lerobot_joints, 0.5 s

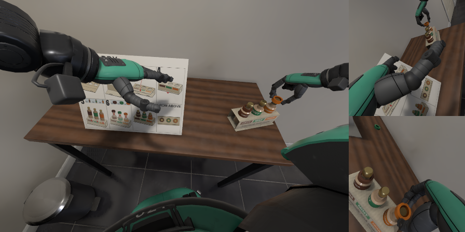R joints 53 121 -72 106 136 -34 -48, 342 -552 133, 2 0 -100, 97 22 2, 28, tips 14 24 124, 24 68 125, 6 66 125, -10 43 56, -22 42 51. L joints 83 47 -66 130 81 -63 15, 368 -14 240, 5 -12 -99, -38 91 -14, 82, tips 116 -44 45, 27 -143 97, 3 -139 116, -7 -127 114, -17 -39 55. Torso joints 262. Base. Camera 120 -24 487, 57 -20 -80, -29 -96 3
{"right_j1.pos": 53.1, "right_j2.pos": 120.8, "right_j3.pos": -71.9, "right_j4.pos": 106.0, "right_j5.pos": 136.0, "right_j6.pos": -34.5, "right_j7.pos": -48.3, "right_grip.pos": 29, "right_thumb_x.pos": 14.3, "right_thumb_y.pos": 24.0, "right_thumb_z.pos": 124.4, "right_index_x.pos": 23.6, "right_index_y.pos": 68.1, "right_index_z.pos": 125.0, "right_middle_x.pos": 6.0, "right_middle_y.pos": 66.5, "right_middle_z.pos": 125.3, "right_ring_x.pos": -9.8, "right_ring_y.pos": 43.3, "right_ring_z.pos": 55.6, "right_little_x.pos": -21.8, "right_little_y.pos": 41.6, "right_little_z.pos": 50.9, "left_j1.pos": 83.3, "left_j2.pos": 47.4, "left_j3.pos": -66.2, "left_j4.pos": 130.3, "left_j5.pos": 81.4, "left_j6.pos": -63.0, "left_j7.pos": 15.1, "left_grip.pos": 86, "left_thumb_x.pos": 115.9, "left_thumb_y.pos": -44.1, "left_thumb_z.pos": 45.4, "left_index_x.pos": 27.1, "left_index_y.pos": -143.0, "left_index_z.pos": 97.1, "left_middle_x.pos": 2.7, "left_middle_y.pos": -139.4, "left_middle_z.pos": 116.0, "left_ring_x.pos": -7.1, "left_ring_y.pos": -127.1, "left_ring_z.pos": 113.6, "left_little_x.pos": -16.9, "left_little_y.pos": -39.5, "left_little_z.pos": 54.7, "t1.pos": 262.4, "forward.pos": 0.0, "left.pos": 0.0, "turn_left.pos": 0.0}

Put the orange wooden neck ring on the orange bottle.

{"right_j1.pos": 53.3, "right_j2.pos": 118.4, "right_j3.pos": -75.7, "right_j4.pos": 105.4, "right_j5.pos": 135.7, "right_j6.pos": -30.9, "right_j7.pos": -49.7, "right_grip.pos": 14, "right_thumb_x.pos": 16.3, "right_thumb_y.pos": 39.0, "right_thumb_z.pos": 121.4, "right_index_x.pos": 22.7, "right_index_y.pos": 60.8, "right_index_z.pos": 123.4, "right_middle_x.pos": 5.6, "right_middle_y.pos": 59.1, "right_middle_z.pos": 122.5, "right_ring_x.pos": -9.9, "right_ring_y.pos": 42.7, "right_ring_z.pos": 55.8, "right_little_x.pos": -21.1, "right_little_y.pos": 40.7, "right_little_z.pos": 51.8, "left_j1.pos": 83.3, "left_j2.pos": 47.5, "left_j3.pos": -66.2, "left_j4.pos": 130.3, "left_j5.pos": 81.4, "left_j6.pos": -63.0, "left_j7.pos": 15.1, "left_grip.pos": 85, "left_thumb_x.pos": 115.9, "left_thumb_y.pos": -43.8, "left_thumb_z.pos": 44.6, "left_index_x.pos": 27.0, "left_index_y.pos": -143.1, "left_index_z.pos": 97.0, "left_middle_x.pos": -1.3, "left_middle_y.pos": -138.5, "left_middle_z.pos": 116.6, "left_ring_x.pos": -3.3, "left_ring_y.pos": -127.3, "left_ring_z.pos": 112.9, "left_little_x.pos": -16.6, "left_little_y.pos": -39.0, "left_little_z.pos": 55.1, "t1.pos": 262.4, "forward.pos": 0.0, "left.pos": 0.0, "turn_left.pos": 0.0}
